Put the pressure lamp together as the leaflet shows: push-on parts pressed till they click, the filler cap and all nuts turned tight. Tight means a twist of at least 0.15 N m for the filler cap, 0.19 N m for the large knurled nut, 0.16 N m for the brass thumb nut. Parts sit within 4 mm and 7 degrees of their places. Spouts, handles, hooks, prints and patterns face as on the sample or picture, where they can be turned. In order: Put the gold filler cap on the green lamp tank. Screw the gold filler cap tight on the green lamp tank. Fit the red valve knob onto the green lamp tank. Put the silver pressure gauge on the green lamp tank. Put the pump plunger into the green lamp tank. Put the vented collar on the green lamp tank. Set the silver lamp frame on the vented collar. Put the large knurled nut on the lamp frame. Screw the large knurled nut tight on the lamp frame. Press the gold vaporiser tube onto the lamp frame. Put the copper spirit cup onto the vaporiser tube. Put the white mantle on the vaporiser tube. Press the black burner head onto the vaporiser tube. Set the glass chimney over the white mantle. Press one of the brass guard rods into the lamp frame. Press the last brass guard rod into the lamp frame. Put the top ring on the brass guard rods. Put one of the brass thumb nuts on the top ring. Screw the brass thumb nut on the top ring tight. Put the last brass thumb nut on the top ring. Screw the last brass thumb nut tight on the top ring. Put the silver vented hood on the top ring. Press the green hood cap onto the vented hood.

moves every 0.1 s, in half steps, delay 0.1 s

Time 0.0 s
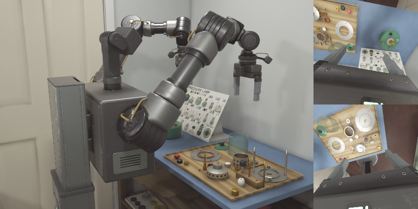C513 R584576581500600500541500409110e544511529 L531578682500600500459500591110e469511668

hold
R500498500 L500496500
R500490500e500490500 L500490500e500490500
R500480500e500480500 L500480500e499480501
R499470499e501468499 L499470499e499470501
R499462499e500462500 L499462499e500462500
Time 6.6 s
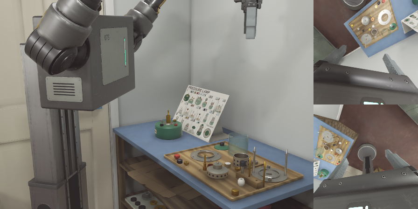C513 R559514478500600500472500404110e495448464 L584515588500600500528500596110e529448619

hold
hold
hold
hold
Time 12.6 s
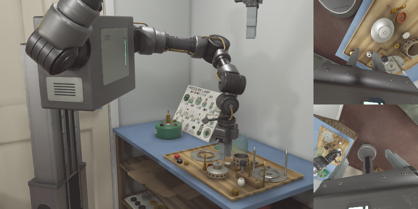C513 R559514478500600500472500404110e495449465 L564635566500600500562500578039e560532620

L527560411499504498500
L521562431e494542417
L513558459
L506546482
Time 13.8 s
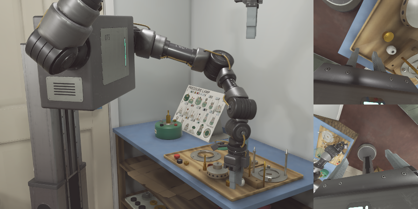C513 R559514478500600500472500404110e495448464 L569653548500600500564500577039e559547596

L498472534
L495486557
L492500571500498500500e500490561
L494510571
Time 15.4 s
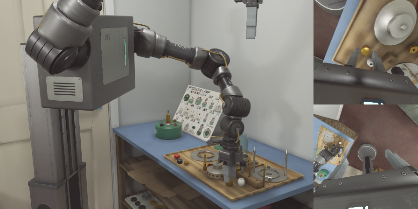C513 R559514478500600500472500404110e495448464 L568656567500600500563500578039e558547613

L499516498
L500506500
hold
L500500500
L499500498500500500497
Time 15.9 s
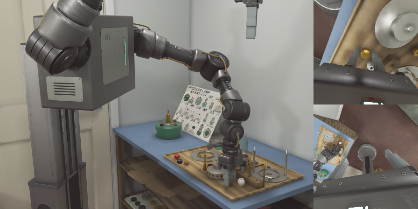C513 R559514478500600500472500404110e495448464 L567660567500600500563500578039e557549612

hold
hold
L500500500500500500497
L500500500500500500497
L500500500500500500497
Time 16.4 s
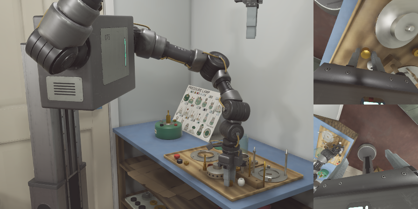C513 R559514478500600500472500404110e495448464 L567660567500600500563500578035e557549612

L500498500500500500497
L500498500500500500497
L500500500500500500497
L500500500500500500497
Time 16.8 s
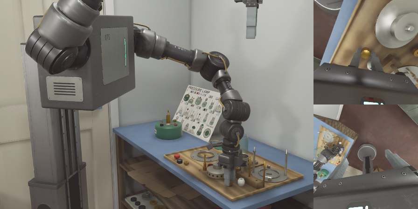C513 R559514478500600500472500404110e495448464 L567660567500600500563500578028e557549612

L500500500500500500497
L500500500500500500497
L500500500500500500497
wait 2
L500482500500498500500
L500462500500496500500
L499432503500494500500e511452519
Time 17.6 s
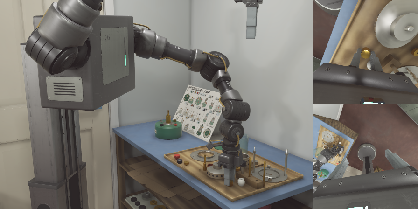C513 R559514478500600500472500404110e495448464 L567659567500600500563500578027e557549612

L497414507500492500500e513440525
L492416526500488500500
L485434552500484500500
L477460585500478500500
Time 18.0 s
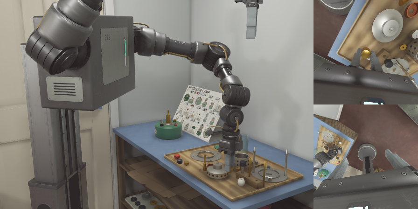C513 R559514478500600500472500404110e495449464 L567643569500600500558500581027e559538618

L471482607501476502500
L467492623501474502500e458482612
L467494626500474500500
L463494628500474500500
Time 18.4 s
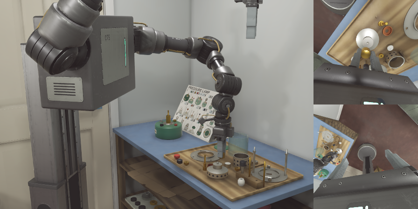C513 R559514478500600500472500404110e495449464 L562638589500600500544500590027e553534639

L464496625500474500500
L465494627500474500500
L465494627500474500500
L465494627501474502500e412478586
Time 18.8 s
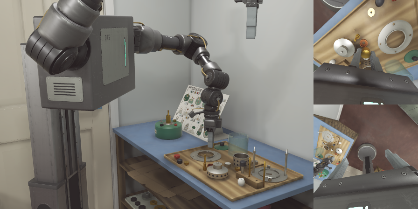C513 R559514478500600500472500404110e495449464 L555637615500600500526500596027e538531662

L464496625501474502500e410474579
L465494627500474500500
L467494626500474500500
L465494627502474499500
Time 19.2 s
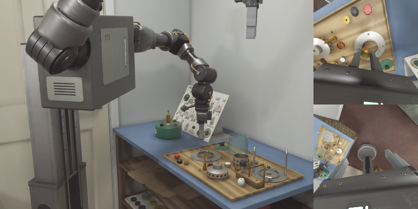C513 R559514478500600500472500404110e495449464 L547636641500600500508500600027e519527679

L467494626502474499500
L466494624500474500500
L465494627500474500500
L466494624500474500500
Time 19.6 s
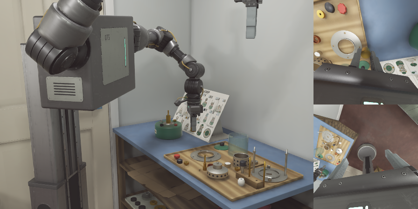C513 R559514478500600500472500404110e495448464 L540634667500600500489500599027e500523689

L467494626503474501500
L465494627503474501500
L467494626500474500500e468498505
L465494627500474500500e476502503
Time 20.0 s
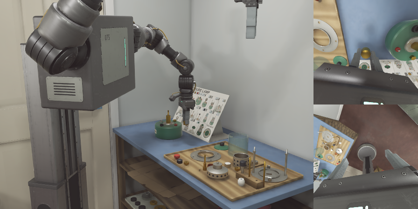C513 R559514478500600500472500404110e495448464 L533633693500600500471500596027e489521692

L467494626502474499500
L466496624502474499500
L469496618500474500500
L474504600500478500500
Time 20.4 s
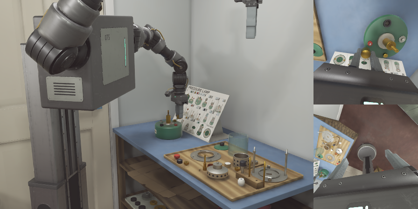C513 R559514478500600500472500404110e495448464 L526632719500600500454500589027e487521692

L481514580503482501500
L488526549503488501500
L493530523502492499500
L496522505
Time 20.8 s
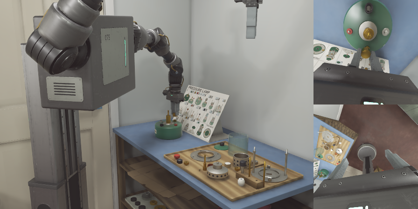C513 R559514478500600500472500404110e495448464 L522636737499600500442500582027e497526689

hold
hold
hold
hold
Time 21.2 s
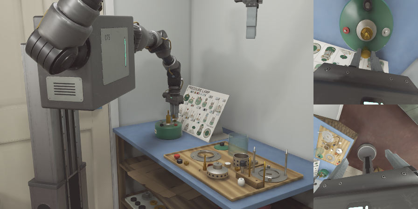C513 R559514478500600500472500404110e495448464 L521638737500600500441500581027e498527689

L503508501
L503516501
L502520499
L499518498
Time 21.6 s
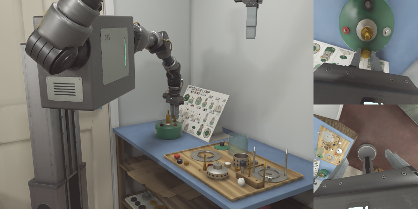C513 R559514478500600500472500404110e495448464 L522639737500600500441500581027e500528688

L499512498
hold
hold
hold
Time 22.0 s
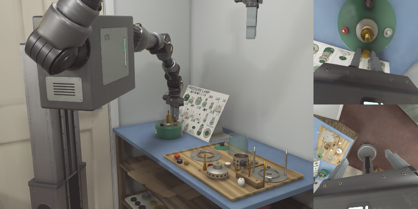C513 R559514477500600500472500404110e495448464 L522641737501600501441500581027e501530688

L499508498499546503500
L499508498499594503500e496506498
L499508498498618501500e491508501
L499508498500620500500e492504502
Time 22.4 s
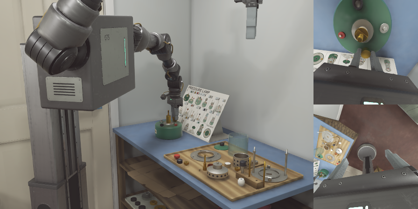C513 R559514478500600500472500404110e495448464 L522641737500600500468500595027e501530688

L499508498501618502500e497504499
L499508498501618502500
L499508498500620500500
L499508498500620500500
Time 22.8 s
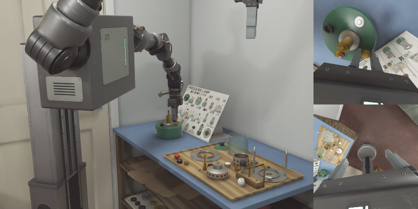C513 R559514478500600500472500404110e495448464 L522641737500600501549499587027e499530688

L499508498501620502500
L499508498501620502500
L499508498501620502500
L499508498500620500500
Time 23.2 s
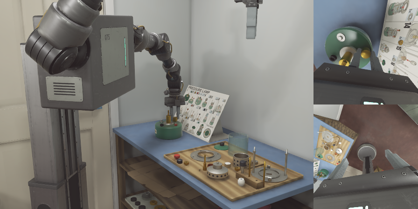C513 R559514478500600500472500404110e495448464 L522641737501600501597499522027e500530688

L499508498498620501500
L499508498499618503500
L499508498501620502500
L499508498500620500500
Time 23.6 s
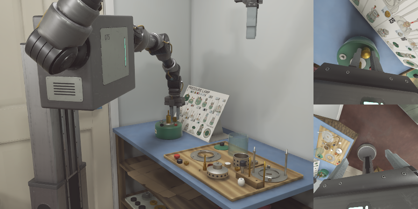C513 R559514478500600500472500404110e495448464 L522641737501600500576500435027e500530688

L499508498500620500500
L499508498501620502500
L499508498501620502500
L499508498500622500500
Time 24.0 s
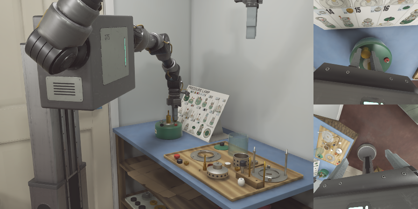C513 R559514478500600500472500404110e495448464 L522641737501600500514500401027e500530688

L499508498498622501500e499510498
L499508498501612502500e498508501
L499508498501574502500
hold
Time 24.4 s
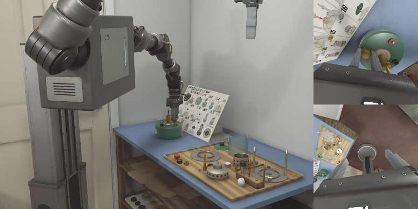C513 R559514478500600500472500404110e495448464 L522641737501600500437500423027e500531688

hold
L499508498498502501500
hold
hold
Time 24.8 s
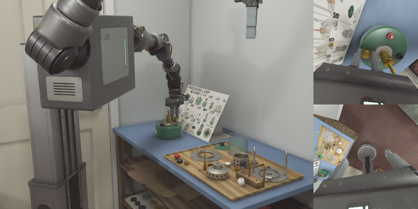C513 R559514478500600500472500404110e495448464 L522641737501600500427500432027e500531688

hold
L499504498
L499500498500492500509
L499500498500454500500
L499500498498412501500
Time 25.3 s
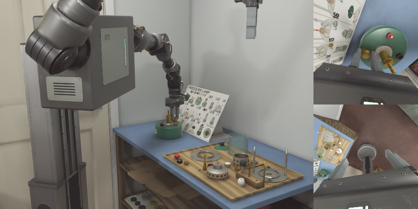C513 R559514478500600500472500404110e495448464 L522641737501600500428500431030e499530688

L499498498498388501500
L499498498500382500500
L500500500501382502500
L500500500500382500500
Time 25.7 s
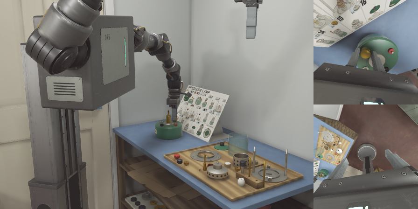C513 R559514478500600500472500404110e495448464 L522641737500600500490500401036e499530688

L502500499500384500500
L500500500500384500500
L500500500500382500500
L500500500500382500500
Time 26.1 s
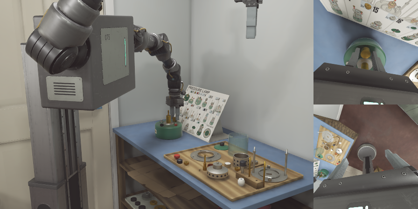C513 R559514478500600500472500404110e495448464 L522641737500600500567500426036e499531688

L500500500500384500500
L500500500500382500500
L499500498500382500500
L499500498501382502500
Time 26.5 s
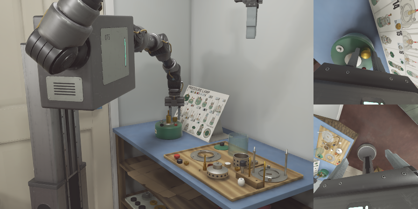C513 R559514478500600500472500404110e495448464 L522641737500600500600500509036e498531688

L499500498500382500500
L500500500500382500500
L498500501500384500500
L500500500500382500500
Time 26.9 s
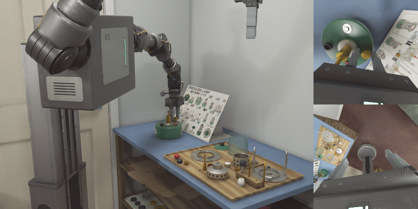C513 R559514478500600500472500404110e495448464 L522641737500600500568500573036e498531688

L499500498500382500500
L499500498500382500500
L499500498500384500500
L500500500500390500497
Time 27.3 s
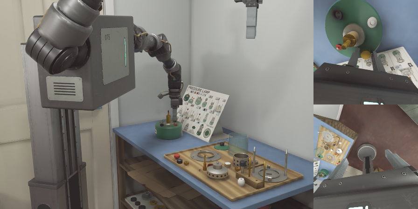C513 R559514478500600500472500404110e495448464 L522642737500600500491500600036e498531688

L500500500500426500500
L500500500500476500497
L500500500500538500500
L500500500500588500497
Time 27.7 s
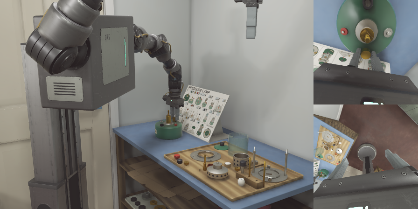C513 R559514478500600500472500404110e495448464 L522642737500600500443500582031e498532688

L499500498500614500500
L499498498500618500497
L500498500500618500500
L500498500500618500497
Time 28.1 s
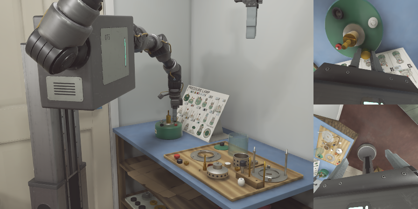C513 R559514478500600500472500404110e495448464 L522642737500600500510500600027e498532688

L499498498500618500500
L499498498500620500497
L499498498500618500500
L499498498500618500500
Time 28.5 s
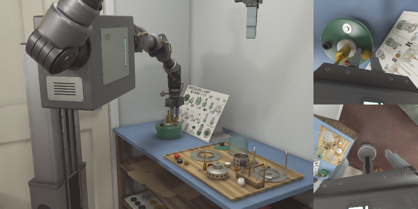C513 R559514478500600500472500404110e495448464 L522642737500600500580500559027e498531688

L499498498500616500500
L499498498500618500500
L499498498500618500500
L499498498500618500500
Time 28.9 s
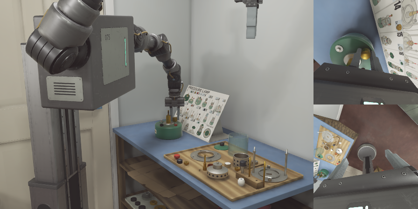C513 R559514478500600500472500404110e495448464 L522642737501600500598500480027e498531688

L499498498500618500500
L499498498500618500500
L499498498500618500500
L497498499500618500500
